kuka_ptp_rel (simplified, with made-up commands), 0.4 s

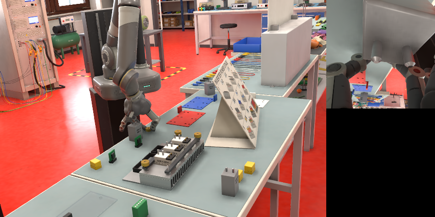R joints -15 26 -28 144 30 48 75, 296 24 23, -26 32 -91, -76 -65 -1, 19, tips 0 -29 174, 30 113 167, 0 14 177, -30 111 168. Torso joints 724. Base. Camera 1641 -448 606, -87 36 -34, 41 91 -8

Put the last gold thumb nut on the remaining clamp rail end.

PTP_REL {A1 -2.03, A2 -3.77, A3 -2.11, A4 0.14, A5 -4.77, A6 2.49, A7 2.98}
GRIP(4.8)
SET_index({index_x 0.0, index_y -10.3, index_z 6.0})
SET_ring({ring_x 0.0, ring_y -7.3, ring_z 4.0})
